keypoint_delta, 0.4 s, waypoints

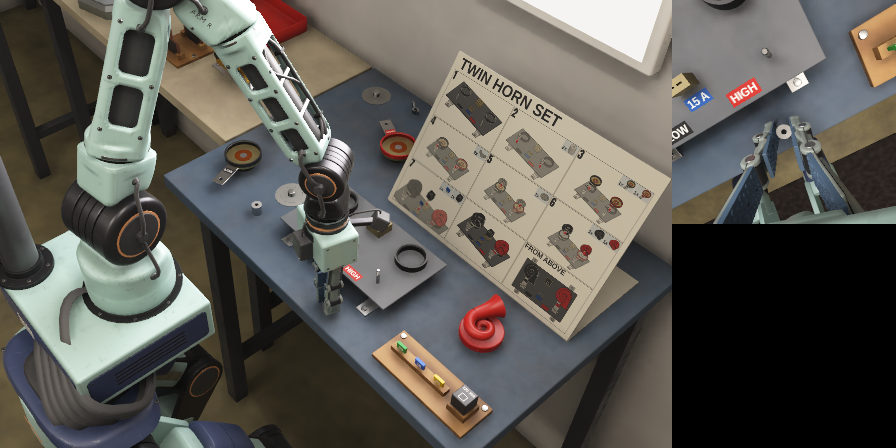R -7 1029 828, 1 100 0, 43 0 -90, 17. Base. Camera 1056, 0 72 69, 100 -1 0

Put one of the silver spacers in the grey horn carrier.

R509440504504500491495500509 B500500500
